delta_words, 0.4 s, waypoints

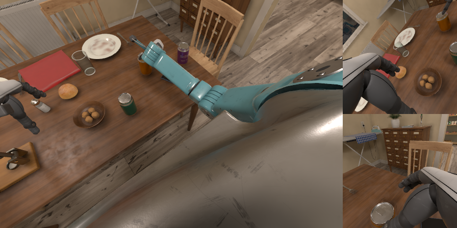R -113 481 601, -55 71 44, 62 -1 78, 89, tips 15 -5 125, 21 99 126, 4 99 125. L -370 347 194, 0 100 0, 29 0 -96, 96, tips 15 12 123, 21 -106 124, 4 -106 125. Camera 646, 0 88 47, 100 0 0

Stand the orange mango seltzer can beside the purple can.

R left 2 down 4 near 1 tipaway 0 close 2t500501500i500499500m500498500 L right 0
